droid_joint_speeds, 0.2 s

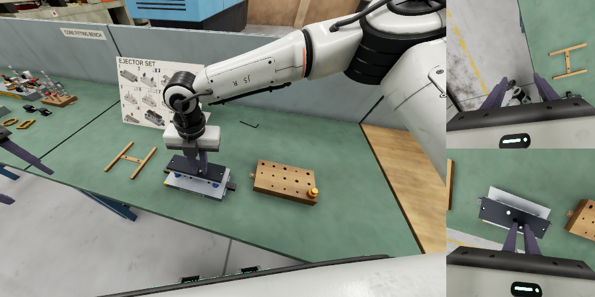R joints 109 4 -111 91 -71 71 91, 416 32 98, 0 0 -100, -19 -98 0, 18. L joints 85 84 -71 109 94 -104 85, 376 441 171, 0 0 -100, 87 -50 0, 72. Torso joints 331. Base. Head -7 49. Camera 148 -9 497, 65 -8 -75, -12 -99 0

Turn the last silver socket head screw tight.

[-0.17, 0.07, 0.20, 0.02, -0.20, 0.17, -2.11, 0.86, 0.00, 0.00, 0.00, 0.00, 0.00, 0.00, 0.00, 0.44, 0.000, 0.000, 0.000, 0.00, 0.00, 0.00]
